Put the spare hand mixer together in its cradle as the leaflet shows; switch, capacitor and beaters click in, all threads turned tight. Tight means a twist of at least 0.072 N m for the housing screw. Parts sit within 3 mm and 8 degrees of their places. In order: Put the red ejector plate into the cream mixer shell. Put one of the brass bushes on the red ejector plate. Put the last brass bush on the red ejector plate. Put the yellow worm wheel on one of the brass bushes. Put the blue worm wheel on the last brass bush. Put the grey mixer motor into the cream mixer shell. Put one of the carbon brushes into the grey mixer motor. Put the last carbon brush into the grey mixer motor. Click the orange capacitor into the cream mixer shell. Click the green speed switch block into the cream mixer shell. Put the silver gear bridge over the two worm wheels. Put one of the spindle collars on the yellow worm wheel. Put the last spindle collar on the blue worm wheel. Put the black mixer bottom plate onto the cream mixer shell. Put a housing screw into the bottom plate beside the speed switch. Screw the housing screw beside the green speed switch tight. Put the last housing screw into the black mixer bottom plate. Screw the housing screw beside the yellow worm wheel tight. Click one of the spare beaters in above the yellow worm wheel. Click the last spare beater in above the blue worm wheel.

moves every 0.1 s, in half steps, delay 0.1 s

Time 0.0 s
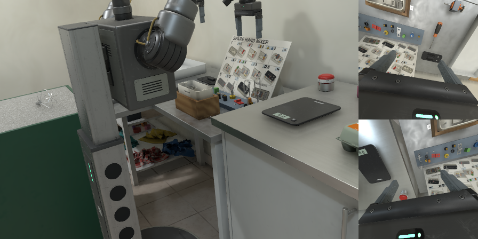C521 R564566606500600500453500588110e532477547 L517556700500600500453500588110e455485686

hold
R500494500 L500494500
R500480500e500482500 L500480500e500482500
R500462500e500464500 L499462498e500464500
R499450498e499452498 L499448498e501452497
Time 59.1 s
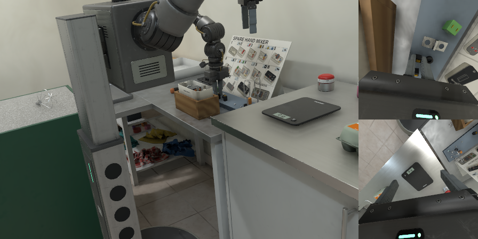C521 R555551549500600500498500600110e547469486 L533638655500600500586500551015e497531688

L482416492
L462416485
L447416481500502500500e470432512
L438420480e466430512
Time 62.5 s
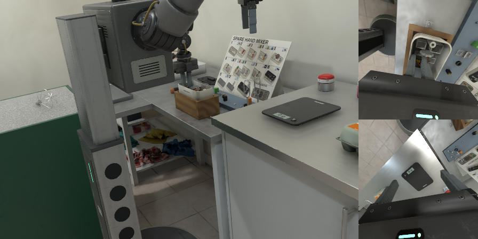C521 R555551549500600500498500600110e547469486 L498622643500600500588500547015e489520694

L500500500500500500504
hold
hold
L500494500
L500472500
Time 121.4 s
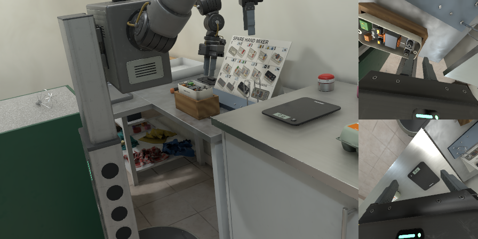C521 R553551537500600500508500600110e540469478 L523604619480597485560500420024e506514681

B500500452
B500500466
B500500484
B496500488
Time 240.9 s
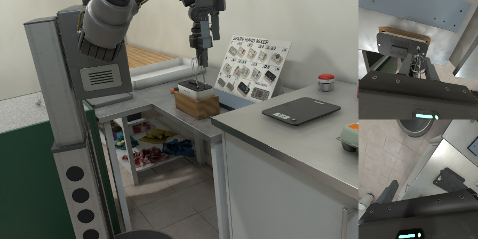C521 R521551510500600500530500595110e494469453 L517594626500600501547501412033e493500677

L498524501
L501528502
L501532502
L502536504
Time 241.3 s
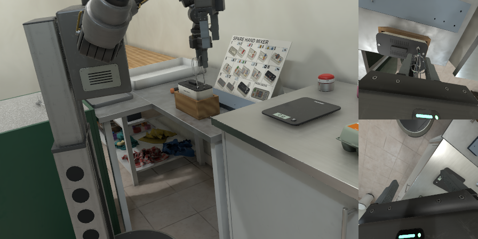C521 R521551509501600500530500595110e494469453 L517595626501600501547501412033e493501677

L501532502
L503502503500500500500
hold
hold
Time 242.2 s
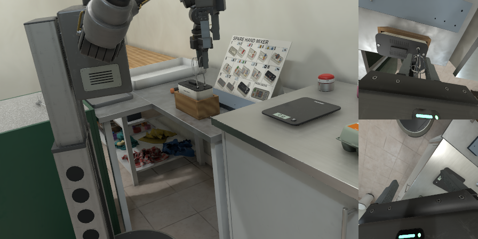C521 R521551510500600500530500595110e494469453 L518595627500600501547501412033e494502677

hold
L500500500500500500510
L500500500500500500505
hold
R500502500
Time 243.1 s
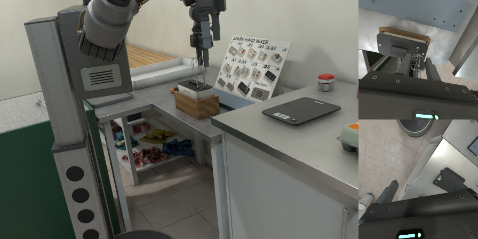C521 R521551510500600500530500595110e494469453 L518592627500600501547501412038e492499677

L493406503e454426493
L480422515e442428502
L461440531500500500540e436450522
L442462548501500502540e433478547
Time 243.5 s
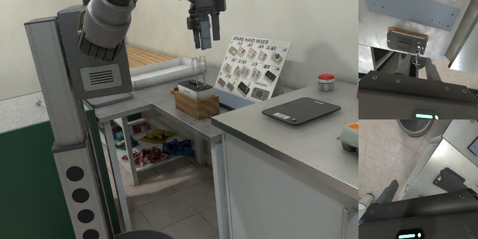C521 R521551510500600500530500595110e494469453 L516573628501600501547500412038e483485677

L429476559501500502540e428492557
L426484563500500500530
L430486557
L445488544e432496539
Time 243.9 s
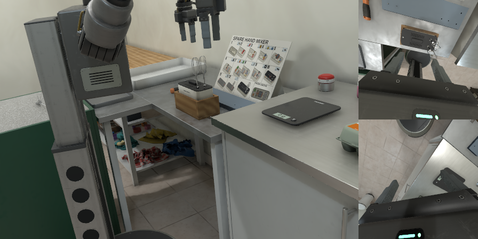C521 R521551510500600500530500595110e494469453 L503567639501600501547500412079e468483688

L462492529e449486517
L482496514e472488505
hold
hold
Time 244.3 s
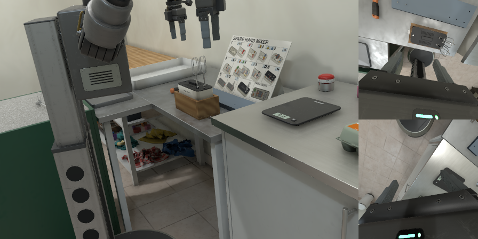C521 R521551510500600500530500595110e494469453 L494565645501600501547500412080e457482693

hold
hold
hold
hold
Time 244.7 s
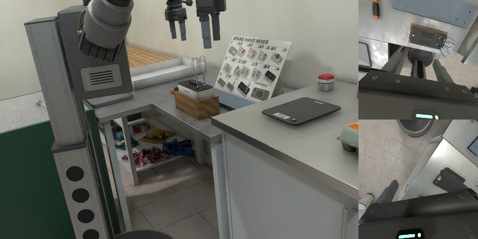C521 R521551510500600500530500595110e494469453 L495566646501600501547501412080e457482693

hold
hold
hold
hold
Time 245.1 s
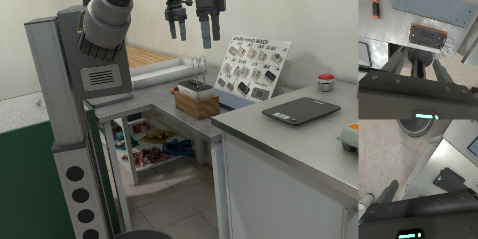C521 R521551510500600500530500595110e494469453 L495566645501600501547501412080e457482693

hold
hold
hold
hold
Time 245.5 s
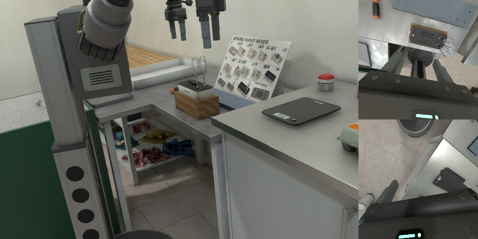C521 R521551510500600500530500595110e494469453 L494566645501600501547501412080e457482693

done
